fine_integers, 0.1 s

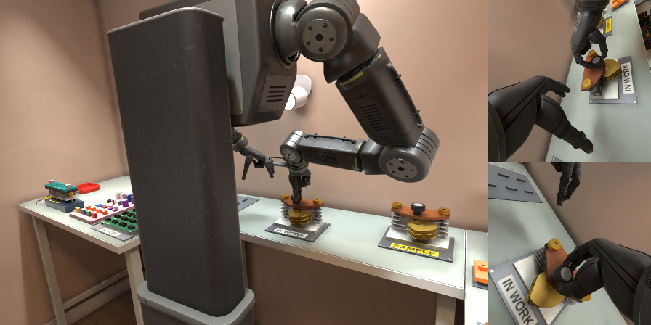R 384 -13 115, 0 -1 -100, 95 30 0, 29, tips 12 18 105, 20 60 106, 5 60 106, -8 34 52, -18 33 47. L 403 138 165, 1 0 -100, -57 82 -1, 81, tips 13 10 103, 20 -89 104, 5 -90 105, -8 -34 56, -18 -33 50. Base. Camera -468 -364 425, 83 53 -20, 52 -85 -8
38371,-1293,11524,18557,25240,-170,2901,1246,1836,10450,2038,6026,10589,530,5966,10558,-833,3450,5151,-1786,3318,4666,40292,13829,16458,-9360,29883,-34,8060,1298,1037,10330,2019,-8926,10424,535,-8957,10545,-833,-3391,5581,-1760,-3290,5002,0,0,0

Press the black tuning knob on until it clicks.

38369,-1342,11660,18554,25242,-165,2707,1346,1836,10450,2038,6126,10588,530,5866,10558,-842,3472,5145,-1763,3314,4696,40279,13839,16449,-9360,29881,-34,8060,1299,1057,10352,2011,-8932,10455,525,-8956,10597,-835,-3391,5579,-1736,-3292,5017,-8,-11,-2
